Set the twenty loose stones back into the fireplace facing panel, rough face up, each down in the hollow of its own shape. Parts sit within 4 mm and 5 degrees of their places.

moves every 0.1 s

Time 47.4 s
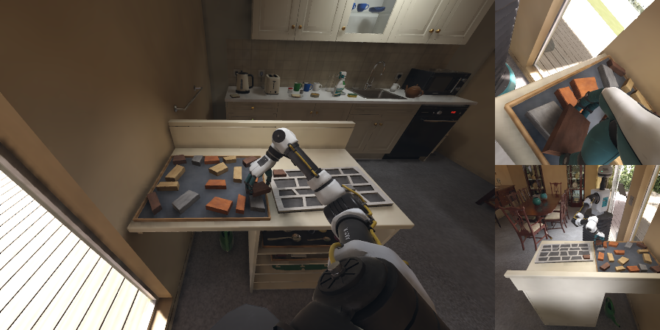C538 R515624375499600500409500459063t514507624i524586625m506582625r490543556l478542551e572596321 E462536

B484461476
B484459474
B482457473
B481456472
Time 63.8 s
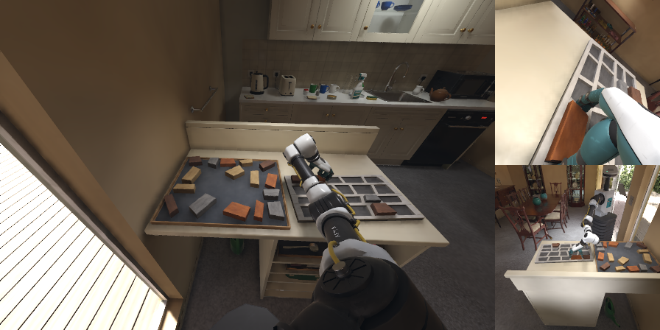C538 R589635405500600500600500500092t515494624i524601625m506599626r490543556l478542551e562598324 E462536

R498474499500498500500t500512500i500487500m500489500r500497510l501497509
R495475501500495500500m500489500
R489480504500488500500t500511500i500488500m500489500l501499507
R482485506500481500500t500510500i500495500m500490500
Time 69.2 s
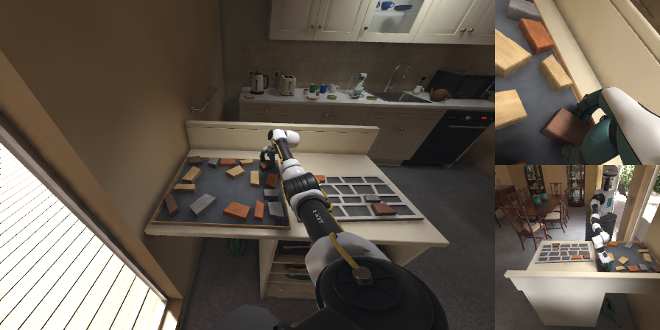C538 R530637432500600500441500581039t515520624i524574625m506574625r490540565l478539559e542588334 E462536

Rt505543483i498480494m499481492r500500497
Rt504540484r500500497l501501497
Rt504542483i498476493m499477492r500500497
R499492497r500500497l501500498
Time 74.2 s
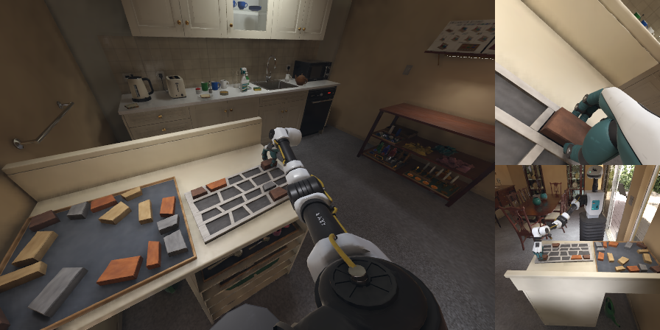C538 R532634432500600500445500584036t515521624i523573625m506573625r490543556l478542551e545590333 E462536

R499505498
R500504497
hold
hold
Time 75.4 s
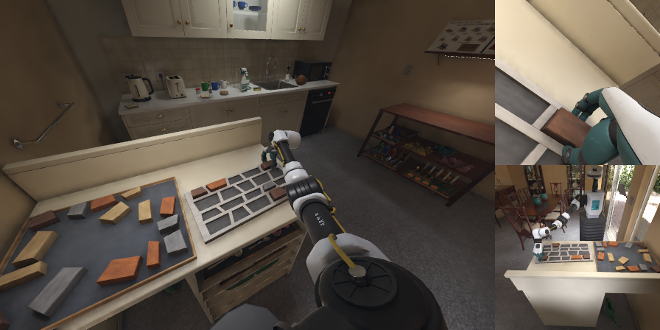C538 R532637432500600500445500584049t515515624i524579625m506579625r490542558l478541552e544591333 E462536

Rt500499500i500499500m501500500r500498506l501498506
R500497497i500498500m500498500l500499503
R500495497l500500503
R500491497r500500502l500500502
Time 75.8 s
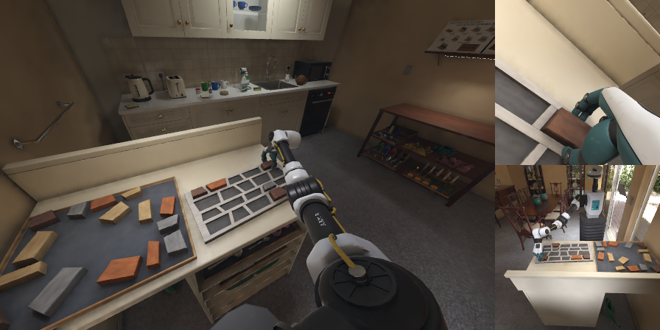C538 R532636432500600500445500584047t515515624i524577625m506577625r490540562l478540557e545591333 E462536

R500483497r500500502
R500477497t500497500i500504500m500504500r500500502
R500475495500497500500t500485500i500516500m500516500r500500502l501500501
R501476492500493500500t500483500i500518500m500518500r500500502
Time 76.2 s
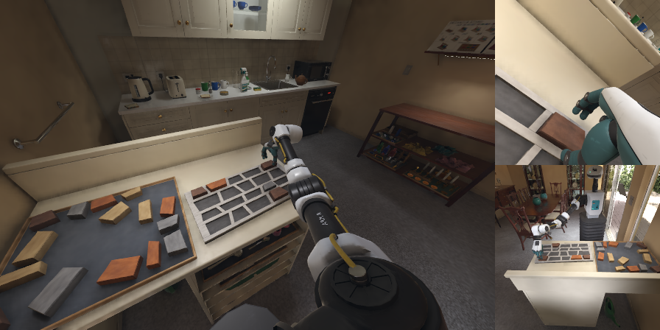C538 R532628431500600500443500582064t514508625i524587626m506587626r490540565l478540558e546590333 E462536

R504480486500486500500
R507485479500480500500l500499501
R509491473500473501500
R510495469500469501500
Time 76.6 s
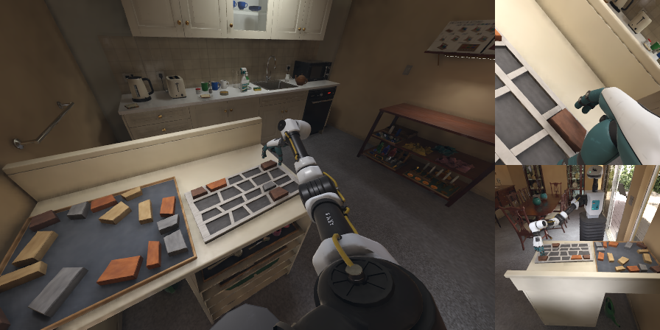C538 R535624423500600500422500562083t514498624i524596625m506596625r490540566l478539559e554589332 E462536

R511498467500467501500
R510499467500466500500
R510498468500468500500
R508498472500472501500
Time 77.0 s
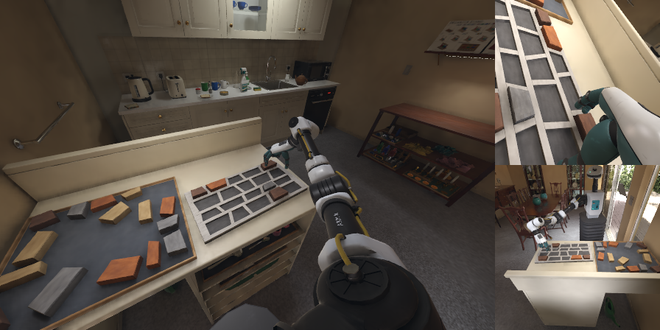C538 R539624412500600501403500523083t514498624i524596625m506596625r490540566l478539559e561587330 E462536

R506498478499479501500
R504498485499486500500
R502498491500493500500
hold
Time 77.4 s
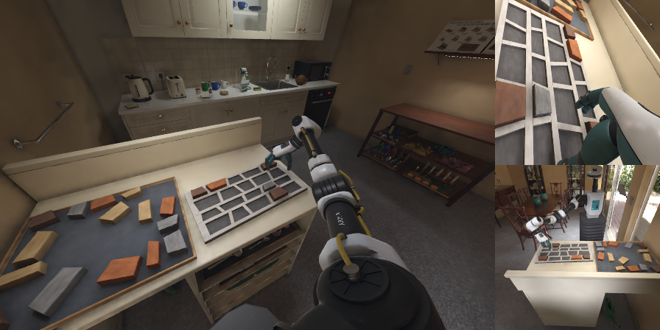C538 R541624407500600501400499505083t514498624i524596625m506596625r490540566l478539559e562586330 E462536

hold
hold
B500500502
B501500508
B502500518
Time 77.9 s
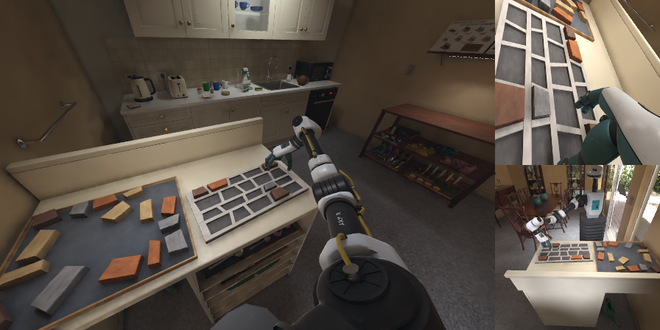C538 R540624407499600500400499505083t514498624i524596625m506596625r490540566l478539559e563586330 E462536

B503500530
B504501541
B505501550
B506501560
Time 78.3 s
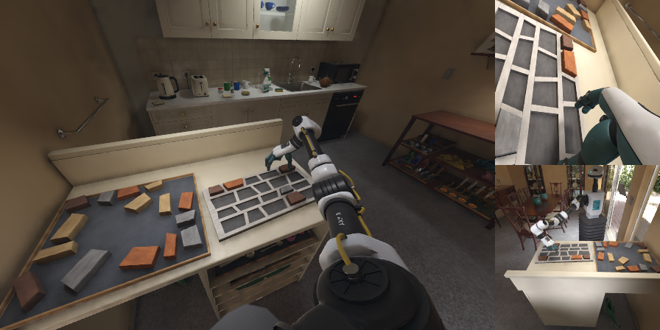C538 R540624407499600500400499505083t514498624i524596625m506596625r490540566l478539559e565586329 E462536

B507501567
B508501574
B508501579
B508501583
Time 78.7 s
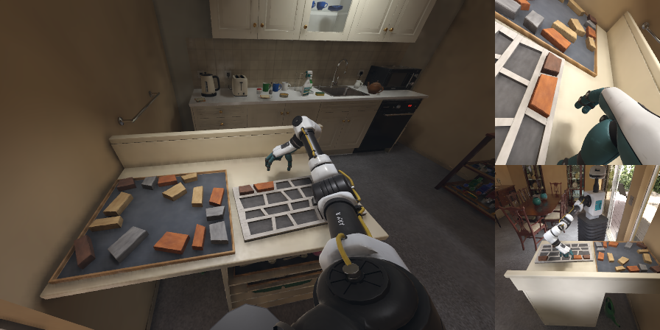C538 R540624407499600500400499505083t514498624i524596625m506596625r490540566l478539559e566586328 E462536

B509502585
B509502585
B509501584
B508501580
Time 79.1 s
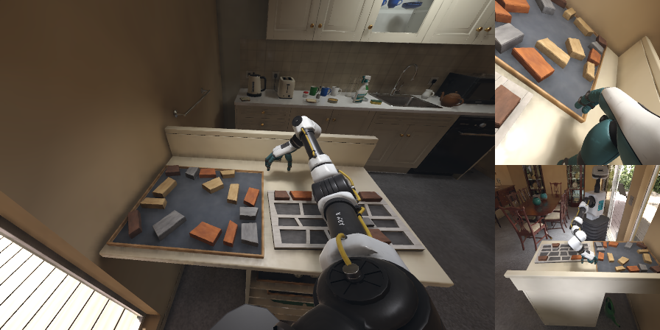C538 R540624407500600500400500505083t514498624i524596625m506596625r490540566l478539559e566586328 E462536

B508501577
B507501570
B506501562
B506501554
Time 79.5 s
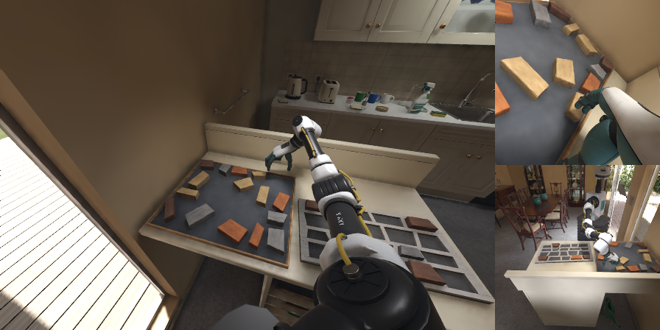C538 R541624407500600500400500505083t514498624i524596625m506596625r490540566l478539559e565586328 E462536

B505501544
B504500534
B502500523
B501500512
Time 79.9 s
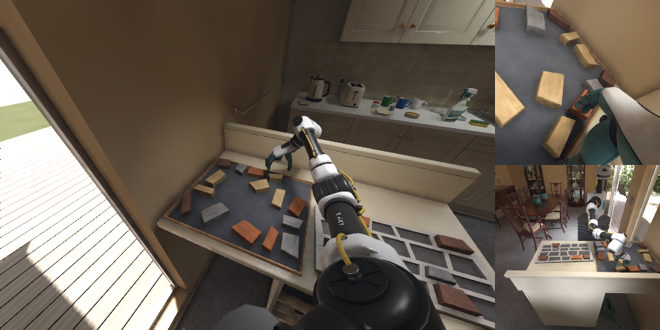C538 R541624407500600500400500505083t514498624i524596625m506596625r490540566l478539559e564586329 E462536

hold
hold
hold
hold
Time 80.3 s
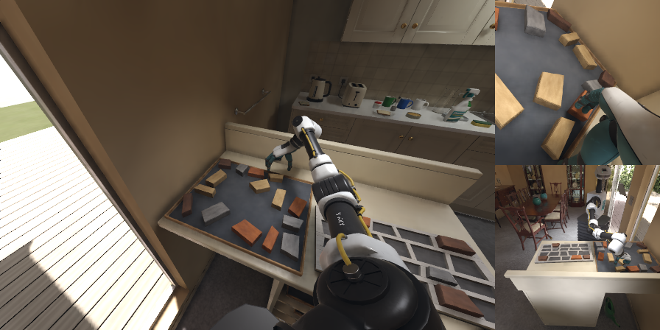C538 R541624407499600500400499505083t514498624i524596625m506596625r490540566l478539559e563586330 E462536

R498506498
R497513498500501500500
R497518497
R498517498500501499500
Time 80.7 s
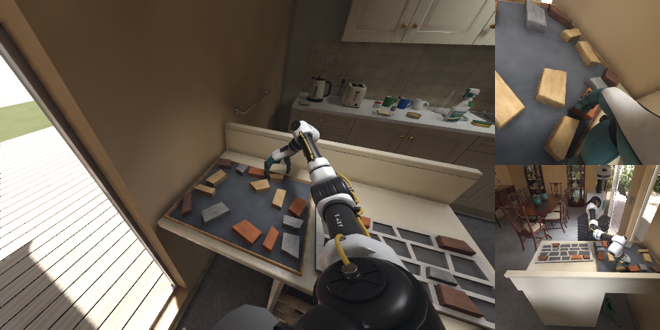C538 R540630407500600500400500506083t514498624i524596625m506596625r490540566l478539559e562588330 E462536

R499517498
R498516498
R499514497
R500510497
